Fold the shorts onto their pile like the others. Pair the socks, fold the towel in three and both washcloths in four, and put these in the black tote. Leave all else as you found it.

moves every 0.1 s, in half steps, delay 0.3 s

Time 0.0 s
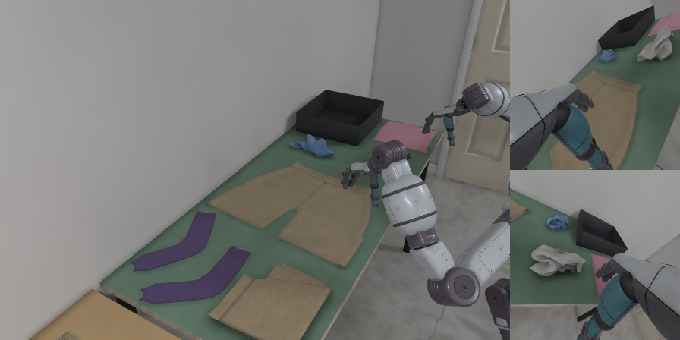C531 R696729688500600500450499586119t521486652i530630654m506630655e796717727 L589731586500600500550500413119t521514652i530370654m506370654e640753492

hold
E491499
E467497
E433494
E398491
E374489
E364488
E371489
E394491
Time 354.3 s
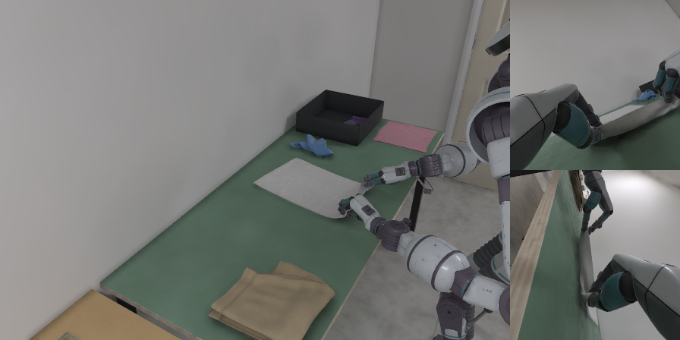C531 R613756643439559552422462451000t523552654i530570656m508563655e764741689 L580756593466565568548574454000t519455654i530438655m503440654e667726447

Le504500499
Le504500499
Le504500499
Le503498498
Le503498498
R505504504 L500504493e513502501
R513512498 L510508486e544514509
R522518493 L518512481e578526520
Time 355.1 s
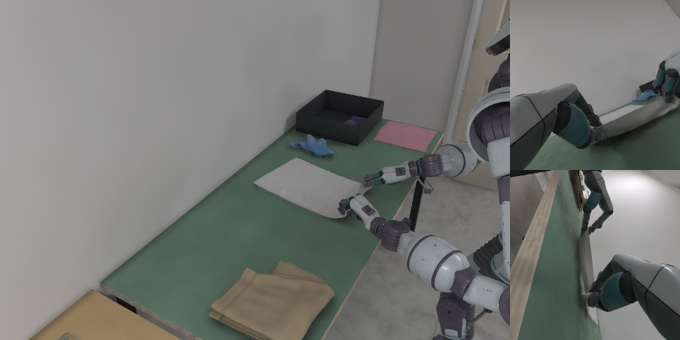C531 R613756643438559552422462451000t523552654i530570656m508563655e764741689 L580756593466565568548574454000t519455654i530438655m503440654e667726447

R527522489 L525514476e599530530
R523518492 L522510478e594528533
R514516496 L512510485e559516520
L502504492e524506508
Le504498499
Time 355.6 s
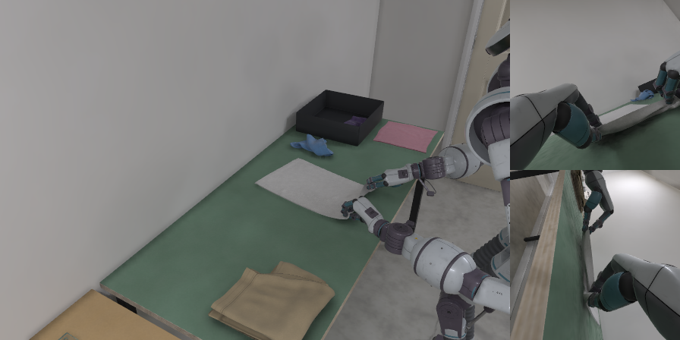C531 R617759641438559552422462451000t523552654i530570656m508563655e768741687 L583758591466564568548575454000t519455654i530438655m503440654e679730450

Le503498498
Le504500499
Le504500499
Le504500499
Le502498499
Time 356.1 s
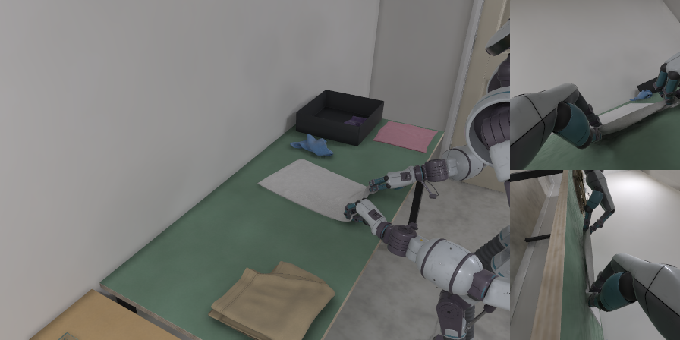C531 R618760640438559552422462451000t523552654i530570656m508563655e769741686 L585759590466565568548574454000t519455654i530438655m503440654e686732453

Le504498499
R502502506t502532486i499477490m499492495 L497500492t506467486i498519491m503507495e504498499
R504500507t500507495i499496497m498507499 L499498491t504487495i499502498m502495499e508498497
R506502506t498484499i499513499m499514500 L499498491t502506499i499492498m501485500e508498497
Rt498480499i498519500m500520501 Lt501511500i499482501m501480501e506498498
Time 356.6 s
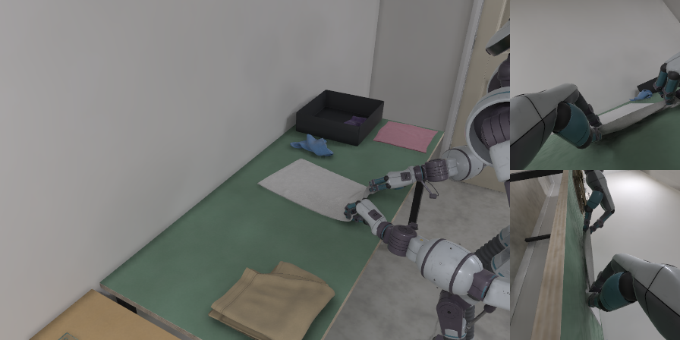C531 R618760640438559552422462451000t523552654i530570656m508563655e769741686 L585759590466565568548574454000t519455654i530438655m503440654e686732453

Rt499474500i498517499m500520500 Lt502514501i499479500m501481501e504498499
Rt499486500i499509499m500512500 Li500486500m501491500e502500499
Rt500491500i499501499m500504500 Lt500503500i500497499e502500499
Ri500498500 Lm500502500e501500497
Rt502495501 L500500500i500503500e500500500
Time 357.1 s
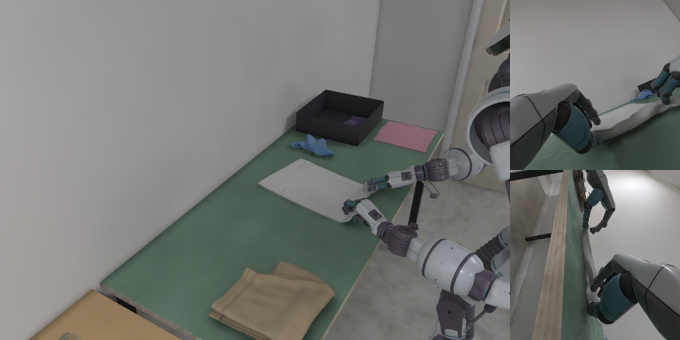C531 R619760641439559552421462451028t521536653i530586655m506583655e770741686 L585758588466565568548574454022t521463653i530421655m505420655e686732453

Lt500499500e502500499
Le500500500
Rt503496501 Le500500500
Le500500500
Rt503496502 Le500500500
